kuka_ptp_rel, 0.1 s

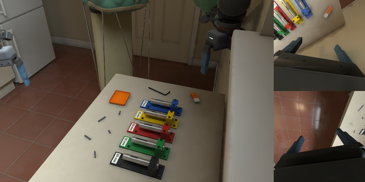R joints 12 86 -20 108 86 -77 42, 622 -635 978, 9 9 -99, 39 91 12, 110. L joints 59 11 -45 80 49 -116 47, 888 1 1026, 0 0 -100, 0 100 0, 110. Torso joints 748. Camera 1365 -520 1404, -73 34 -59, 43 90 0

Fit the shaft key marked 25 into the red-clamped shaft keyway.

R: PTP_REL {A1 2.60, A2 -1.62, A3 -2.27, A4 -1.00, A5 -1.20, A6 -0.67, A7 -0.12}
